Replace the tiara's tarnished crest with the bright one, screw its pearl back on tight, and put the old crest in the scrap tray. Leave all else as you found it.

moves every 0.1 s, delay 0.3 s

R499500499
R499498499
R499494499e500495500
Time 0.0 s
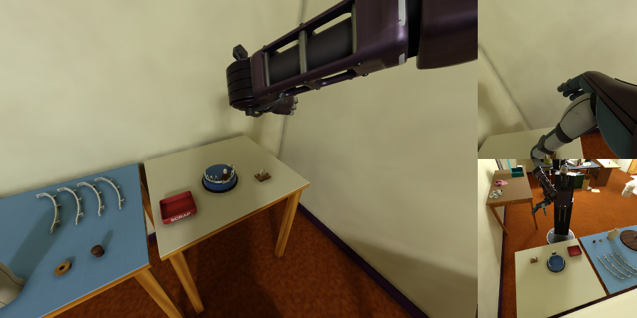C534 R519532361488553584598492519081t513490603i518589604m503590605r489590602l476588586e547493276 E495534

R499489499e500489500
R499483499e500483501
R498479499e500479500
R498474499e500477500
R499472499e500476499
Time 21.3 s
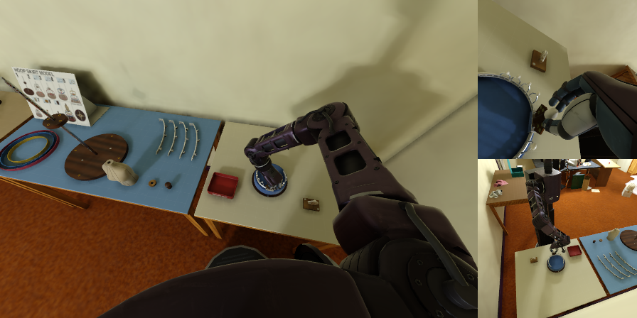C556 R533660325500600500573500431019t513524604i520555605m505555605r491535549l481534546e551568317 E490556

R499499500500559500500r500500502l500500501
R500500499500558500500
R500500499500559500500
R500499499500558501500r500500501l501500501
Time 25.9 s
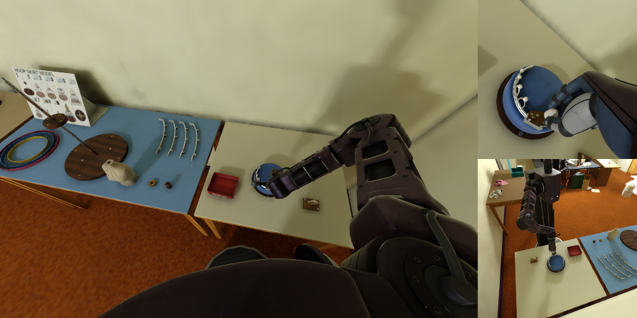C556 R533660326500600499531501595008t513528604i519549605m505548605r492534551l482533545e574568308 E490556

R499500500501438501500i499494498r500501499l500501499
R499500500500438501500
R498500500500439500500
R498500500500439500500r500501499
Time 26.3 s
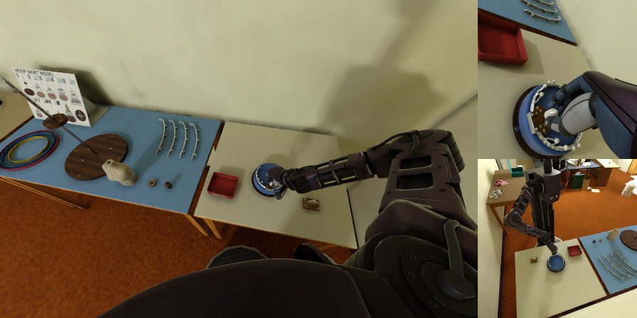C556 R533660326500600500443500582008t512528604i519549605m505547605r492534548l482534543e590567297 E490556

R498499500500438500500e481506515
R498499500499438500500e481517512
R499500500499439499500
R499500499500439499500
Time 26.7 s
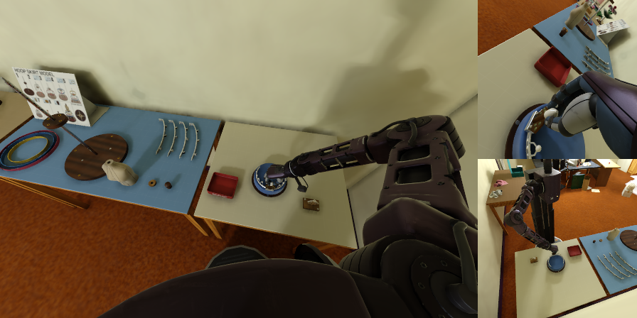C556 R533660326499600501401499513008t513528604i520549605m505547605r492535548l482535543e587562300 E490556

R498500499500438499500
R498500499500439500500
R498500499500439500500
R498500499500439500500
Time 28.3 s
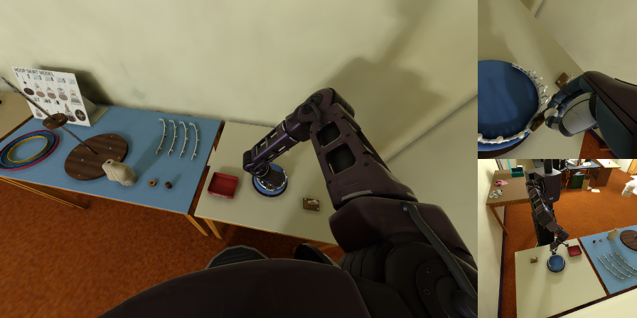C556 R534660326500600500600500501007t512529604i520549605m504547605r491536547l482535543e545561319 E490556

hold
Rt501512496m500495498
R499500499501502500500t500506498i500497499m500498499
R499500499501503500500t500499500i500501500m500501500
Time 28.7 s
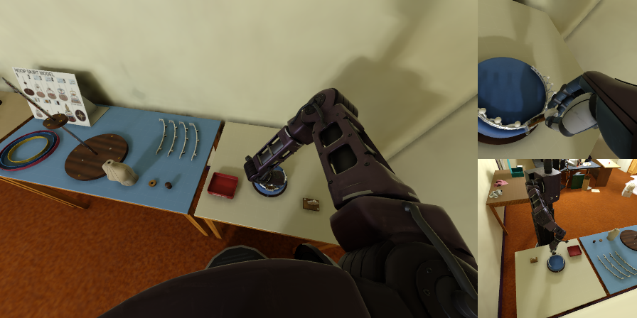C556 R533660326500600499596500528007t512528604i520549605m504547605r491536547l482535543e546561319 E490556

R499500499500509500500t500497500i500503500m500502500
R499500500500517500500t500496500i500504500m500504500
R499500500500530500500t500496500i500504500m500504500
R499500499500541500500t500498500
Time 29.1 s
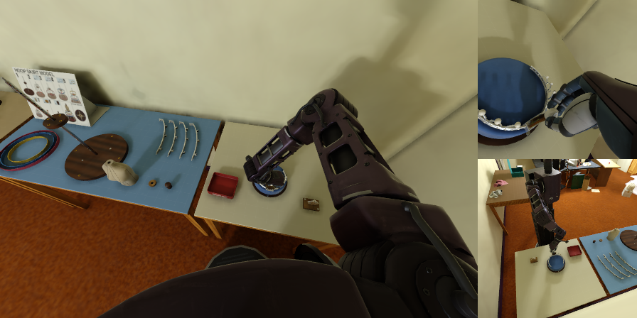C556 R533660326500600500597500525009t512527604i520550605m504548605r491536547l482535543e546561319 E490556

R500500499500550500500
R499499499500555500500t501500500m500503500r500499504l500500502
R499499499500558500500i500501500r500499503l500499502
R499499499500559500500m501502500r500498506l501498505
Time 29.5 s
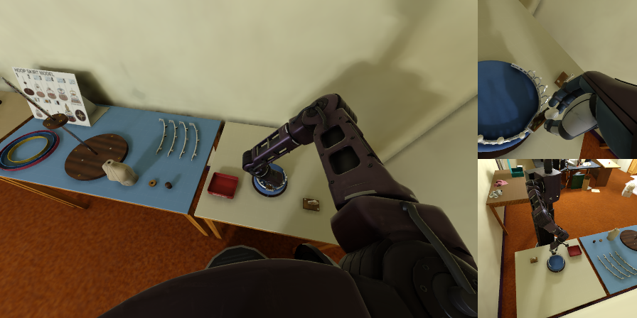C556 R533660326500600500598500483017t511524604i520554605m504553605r491536547l482535543e548564318 E490556

R499500499500558500500r500500503l500499503
R499500499500558501500r500500503
R499500499500558501500r500500502l500500501e526506491
R500499500500558500500l500500501
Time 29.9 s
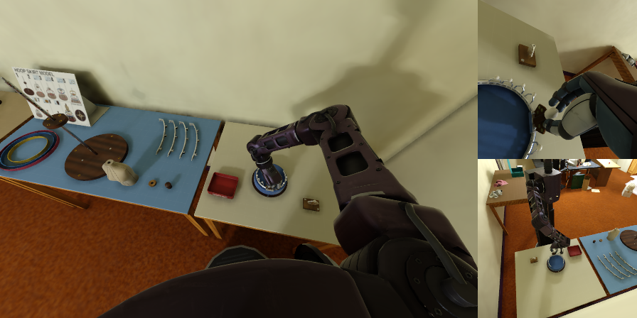C556 R533660326500600500565500424019t512524604i520555605m505555605r491535550l482534545e553569316 E490556

R500499500500557500500r500500502
R500499499500558500500l500500501
R500500499500558501500r500500501l501500501
R500500499500559501500l501500501
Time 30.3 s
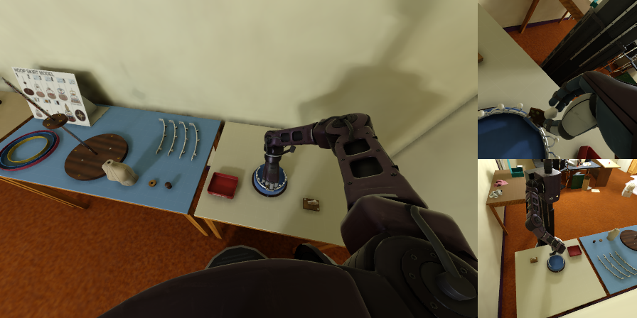C556 R533660326500600500483500402019t512524604i520555605m505555605r491534554l482533548e562571313 E490556

R499499499500558500500r500499501l501500501
R499499498500558500500e535489477
R499499498501558500500l500500501
R499499498501558500500
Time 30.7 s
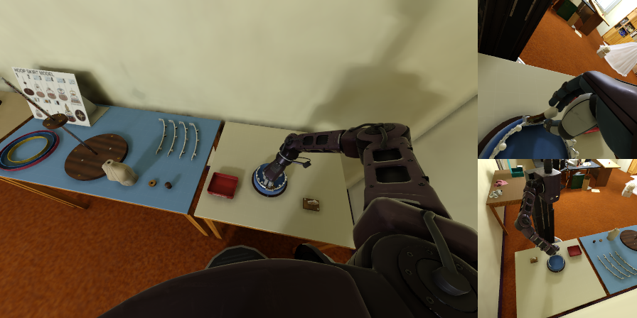C556 R533660326500600500418500443019t512524604i520555605m505555605r491534555l482533549e577571305 E490556

R497499498500558501500
R497499499500559502500e495478510
R498499500501558501500e493488509
R501499501501557499500e501506498
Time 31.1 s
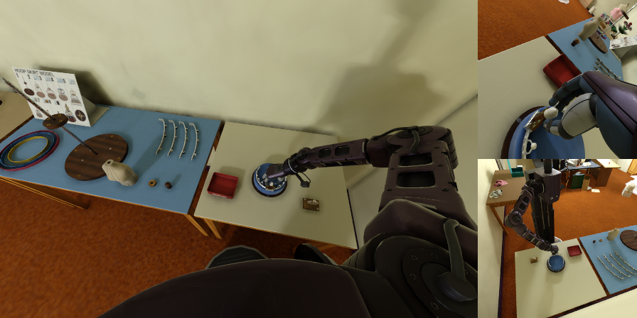C556 R533660326501600500400501507019t512524604i520555605m505555605r491534556l482533550e588566298 E490556

R501500499500557499500e507526487
R501500498499557499500e506536484
R501500498499558499500
R501500499500557499500
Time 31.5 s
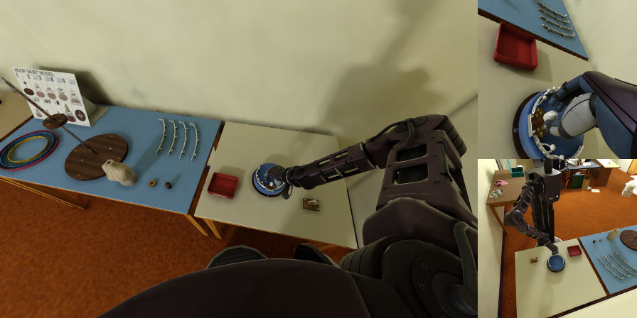C556 R533660326498600500435499576020t512523604i520555605m505555605r491534556l482533550e587562300 E490556

R499500500501550499500e479523509
R498500500500540499500e474511516
R497500500500534500500e461488533
R498500500500532499500e449473542
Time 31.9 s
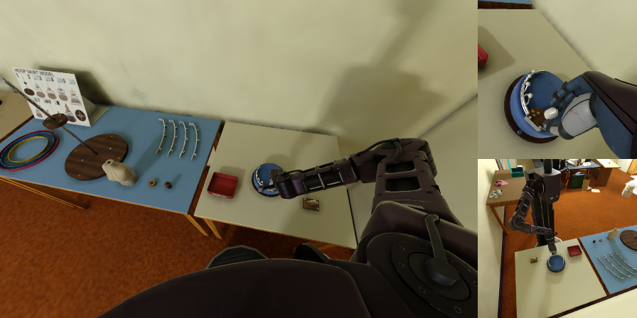C556 R533660326499600499515501599019t512524604i520555605m505555605r491534556l482533550e586575297 E490556

R500498502501534498500e446470539
R500498502501531498500e458480525
R500498502501520499500
R500499500500508500500
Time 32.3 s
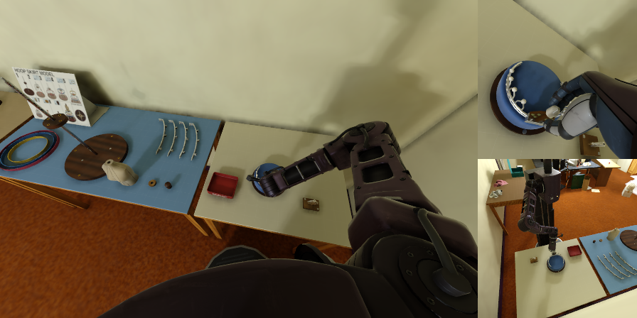C556 R533660325499600499558501581019t512524604i520555605m505555605r491534556l482533550e572573308 E490556

hold
hold
Rt500501500i500497500m500497500
R498500500t500504500i500495500m500495500
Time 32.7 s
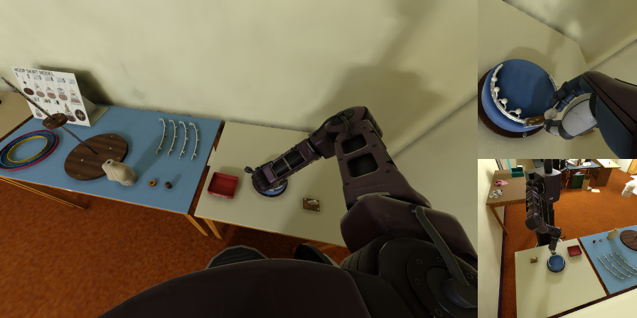C556 R534660326500600500576500565019t512524604i520555605m505555605r491534556l482533550e562568314 E490556

Ri500495500m500494500
Ri500494500m500494500
Rt500504501i500494500m500494500
Rt500499500i500494499m500499499
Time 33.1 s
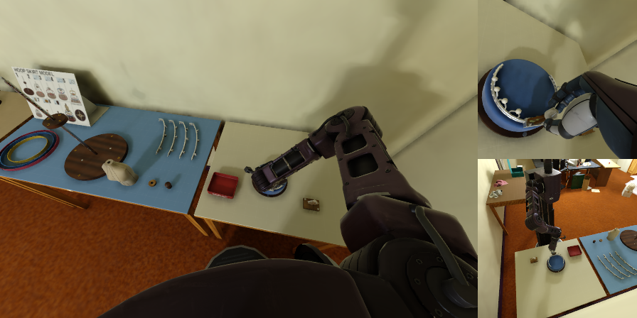C556 R534660326500600500575500566014t512525604i520552606m505552606r491534556l482533550e562568314 E490556

Rt501503499i499498499m500497498
Rt501509497i498497498m499495497r500500498l500500498
Rt502513496i498496498m499493497
R499499499500490500500t501509497i499496498m500495498r500500497l501500498e500495501
R499499499500477500500l501501498e510496497
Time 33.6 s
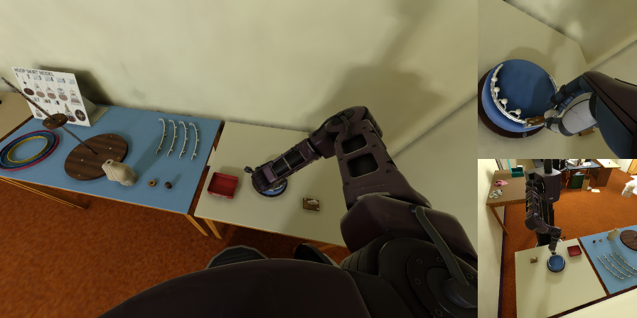C556 R533660326500600500575500566010t512526605i521548606m506549606r491534556l482533550e562568314 E490556

R499499499500460500500r500500498e530501487
R499500499500449500500r500500498l500500498e550506475
R499499499500441501500r500500498l500500498e557506466
R499499500501438501500t500509498i499495499r500500498e557502461
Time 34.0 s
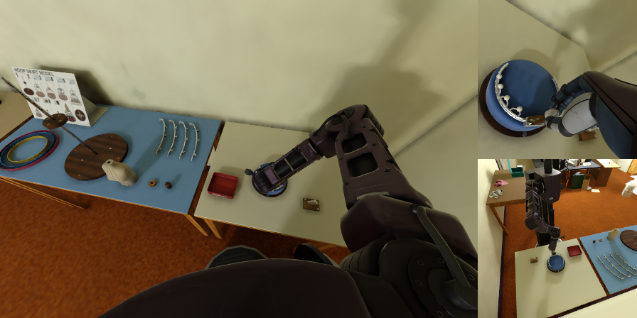C556 R534660326500600500566500575008t513528604i520549605m505548605r491534553l482533548e563567314 E490556

R499499500501438500500t500510497i499494498m499494497r500500498l500500498e549498462
R499499500501438500500t500512496r500500498e537496468
R499499500501438500500m499494497r500501498l500501498
R499499500501439501500r500501498
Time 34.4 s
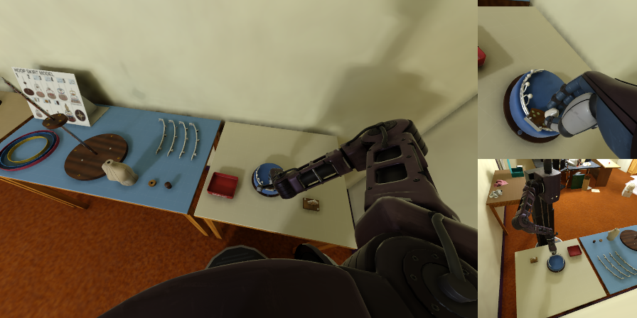C556 R533660326500600499509501600008t513528604i520549605m506549605r492533551l482534546e582569303 E490556

R498499501500439501500
R498499501500438500500r500501499
R498498501500438500500e478496520
R498498501500438500500e480510514
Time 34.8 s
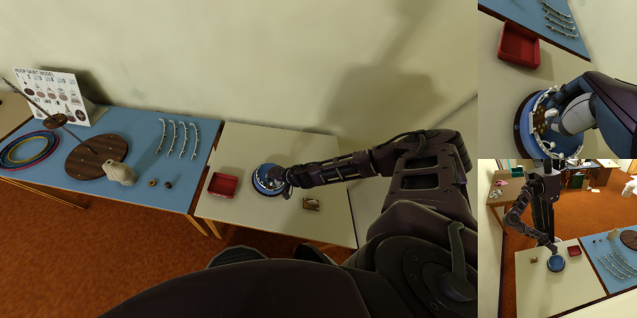C556 R533660326500600500433500574008t512528604i520548605m505548605r492534549l482534544e591565296 E490556

R498499500499438499500e479519512
R499500500500439499500
R498499500500439499500e466515518
R498499500500438499500
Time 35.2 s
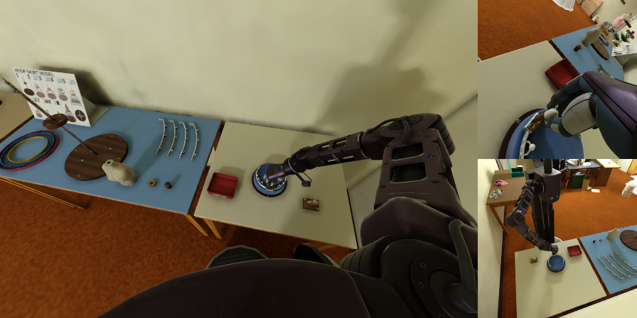C556 R533660326499600501400499491008t513527604i520548605m505547605r492535548l482535543e584564302 E490556

R498499500500438499500
R497499500500439500500
R497499499500438500500
R498499499500438500500e461494515
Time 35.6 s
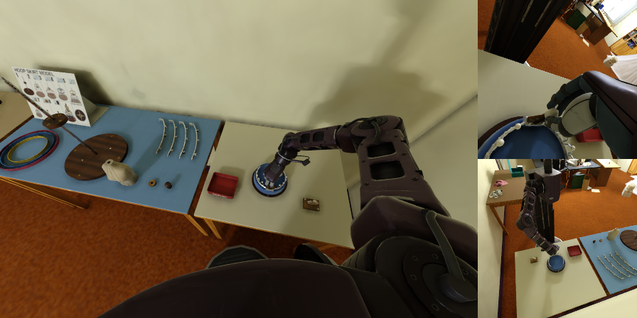C556 R533660326499600500431500427007t513528604i520548605m505548605r492535548l482535543e572569309 E490556

R498499499501439499500
R498499499501438499500
R498499499501438500500
R499499499500439500500
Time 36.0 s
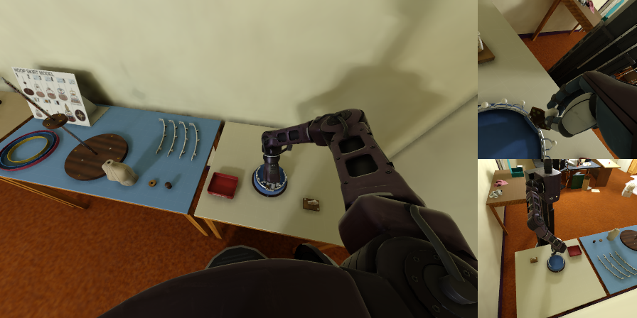C556 R533660326499600500517500401007t513528604i520548605m505548605r492535548l482535543e557569315 E490556

R499499499500439500500
R499499499500440500500t499512496i498494498m500496498r500501499
R499499499500445500500
R499499499500455500500e500494501
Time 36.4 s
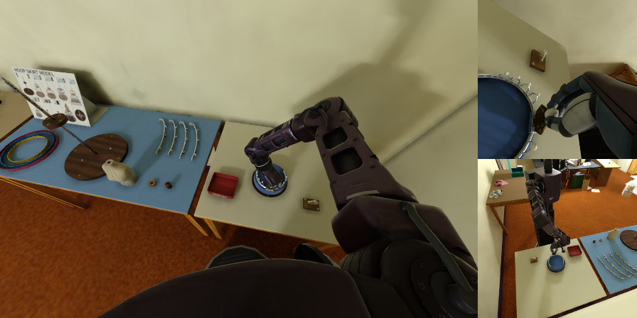C556 R533660326500600500578500438007t513528604i520548605m505548605r492535548l482535543e548565318 E490556

R499499499501472500500e507501499
R499499499501487500500
hold
hold
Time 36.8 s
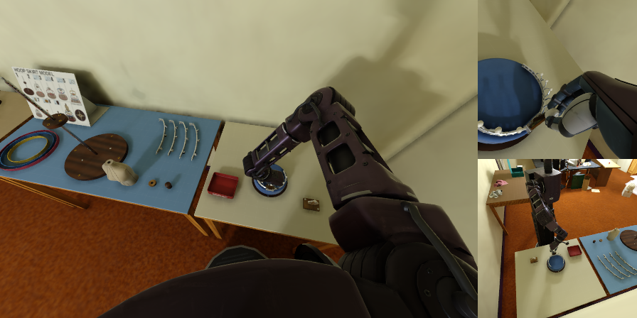C556 R534660326500600499599500517008t512529604i520549605m505548605r492536547l482535543e545560319 E490556

R499499499500501500500t499510497m500495499
R499499499500503500500t500504499i500497499m500498499
R499499499500510500500t500499500i500501500m500501500
R499499499500518500500t500497500i500503500m500503500
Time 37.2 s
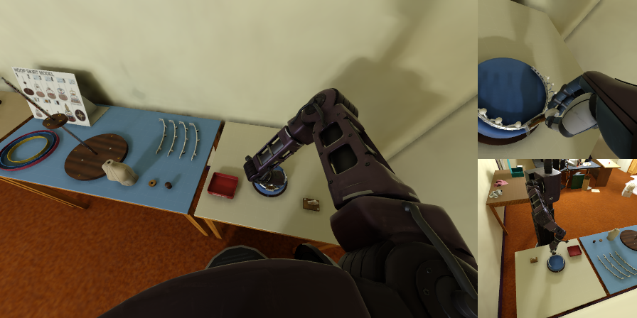C556 R533660326500600500596500528008t512529604i520549605m505548605r492536547l482535543e547561319 E490556

R499499499500530500500t500496500i500504500m500504500
R499500499500540500500
R499500499500550500500t500499500i500502500
R499500499500555500500t501500500i500502500m500502500r500500503l500500502
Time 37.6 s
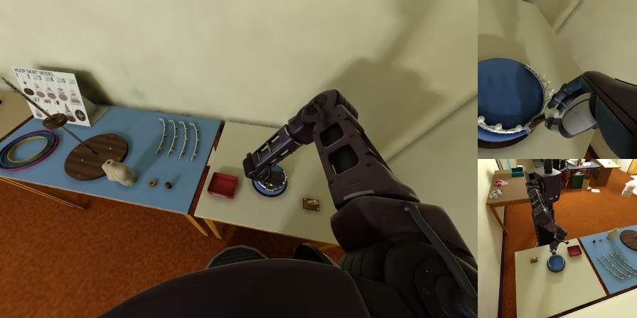C556 R533660326500600500599500516011t512527604i520550605m505550605r492536547l482535543e547562319 E490556

R499499499500559500500t501500500i500502500r500499503l500499503
R499499499500559500500m501502500r500498506l500498505
R499499499500559500500t500499501r500499504
R499500499500558500500r500500503l500500503e520508493
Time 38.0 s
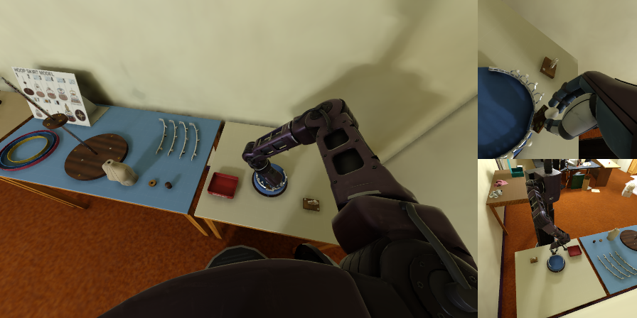C556 R533660326500600500585500448017t512524604i520554605m505554605r492536548l482535544e550566317 E490556

R500500500500559500500r500500502l501500501
R500500500500558500500l501500501
R500499499500559501500r500500502
R499499499500558501500l500500501
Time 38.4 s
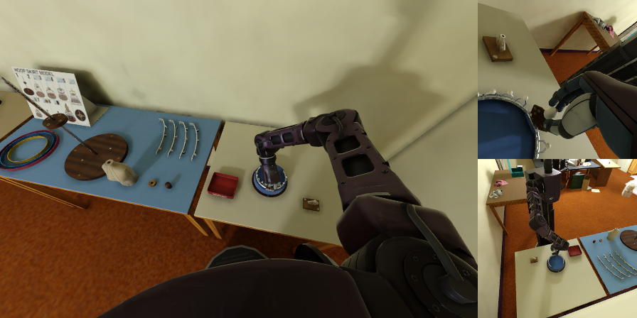C556 R533660326500600500523500403019t512523605i520555605m506555605r492534553l482533548e557570315 E490556

R500499499500558500500r500500501l500500501
R500500499500559500500
R499499499501559500500e539491477
R499499498501558500500
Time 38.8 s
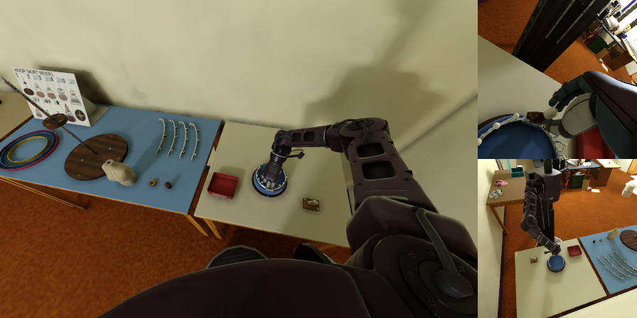C556 R533660326500600500447500415019t512523605i520555605m506555605r492534555l482533549e569572309 E490556

R499499498500558500500
R499499498500558501500
R498499498501558501500
R497499499501558501500e495477510
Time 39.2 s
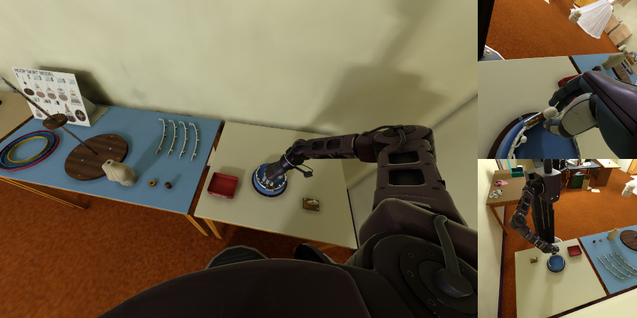C556 R533660326501600500402501479019t512523605i520555605m506555605r492534555l482533550e584569301 E490556

R498498500501559501500e493488509
R501500500500559499500e501509497
R501500499500559499500t501501499e507527487
R501500498500559499500e506537484
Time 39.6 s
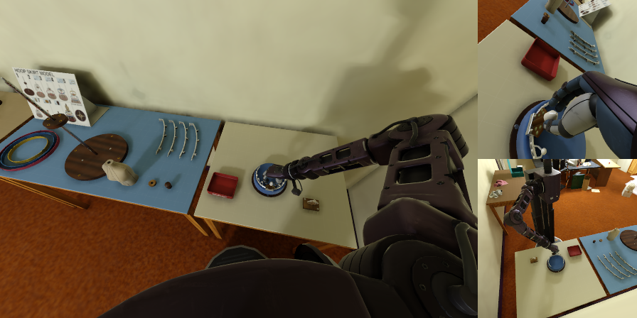C556 R532660326499600500416499554020t512523605i520555605m506555605r492534555l482533550e587561300 E490556

R501500498500558499500
R500500499500557499500
R498500500500547499500e479522509
R497500500500538500500e476511515
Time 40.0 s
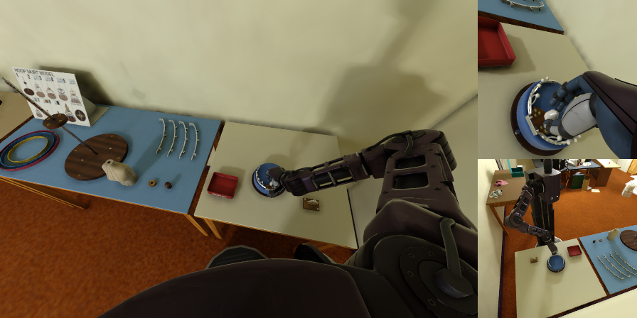C556 R533660326499600500479500598019t512524604i520555605m506555605r492534555l482533550e588568297 E490556

R497500500500531500500e465489530
R499500500501530500500e453473540
R500498502501532499500e448470538
R500498502500533498500e455478527
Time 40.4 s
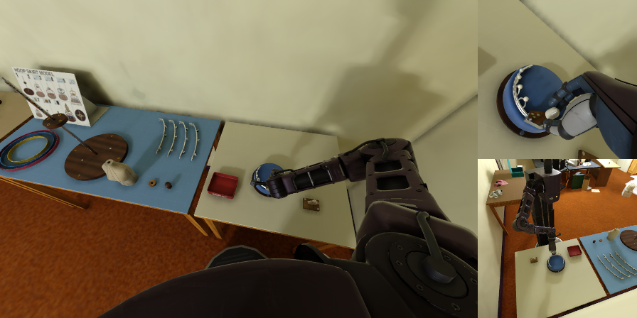C556 R533660325499600499534501594019t513524604i520555605m506555605r492534555l482533550e581577300 E490556

R499498501500522499500
R499499499500510499500
R500500499e497498502
R500500499500500500500
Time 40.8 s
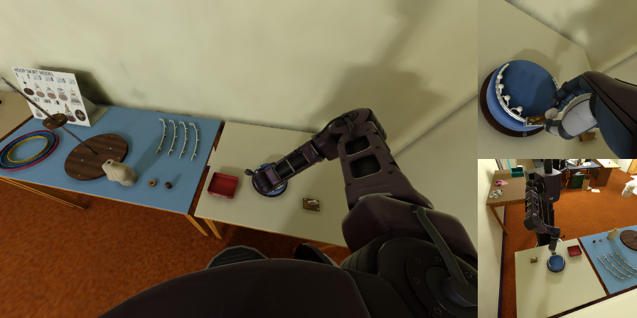C556 R533660325500600500573500569019t513524604i520555605m506555605r492534555l482533550e564569313 E490556

hold
hold
Rt500504500i500495500m500495500
hold
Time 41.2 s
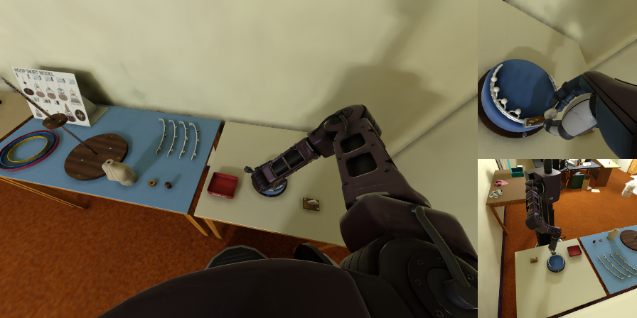C556 R533660326500600500576500565019t513524604i520555605m506555605r492534555l482533550e561567314 E490556

Ri500495500m500495500
Rt500503501i500495500m500495500
Rt500498500i500495500m500495500
Rt500499500i500497500m500499500
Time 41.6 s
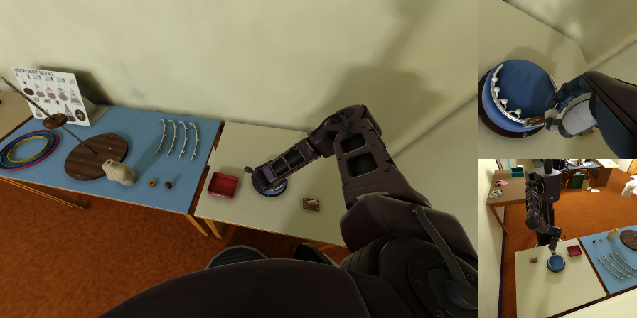C556 R533660326500600500575500566012t513526604i520551605m506551605r492534555l482533550e561567314 E490556

Rt501506498i499498499m499498498
R498500499t501511497i498496498m499495497r500500498l500500498
Rt501512496i498495497
Rt500508498i499495498r500500497l501500498
R499500499500492500500l501501498
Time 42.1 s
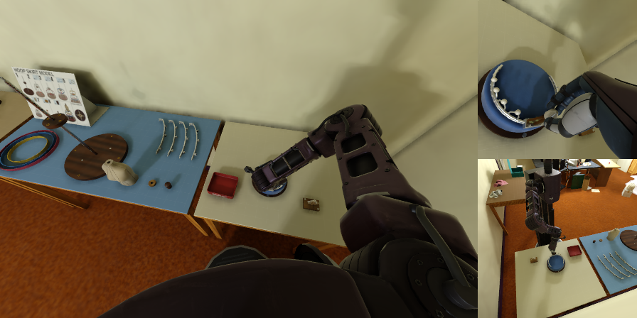C556 R533660326500600500575500566010t513527604i520548606m505549605r492534555l482533550e561567314 E490556

R499500499500479500500r500500498e512498496
R499500499500464500500r500500498l500500498e528502488
R499500499500451500500e545505478
R499500499500443500500t501508498r500500498l500500498e555505469
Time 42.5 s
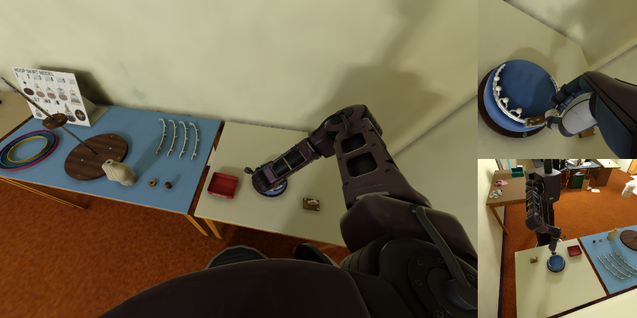C556 R533660326500600500571500570008t512528604i520548605m505549605r492534552l483534547e561567314 E490556

R499500499500439501500t501510497i499495498r500500498e556502463
R499500499500437501500t501511497i499494498m500494498r500500498l500500498e552498461
R500500500501438500500t501512496m500494497r500501498l500501498e540497466
R499499500501438500500
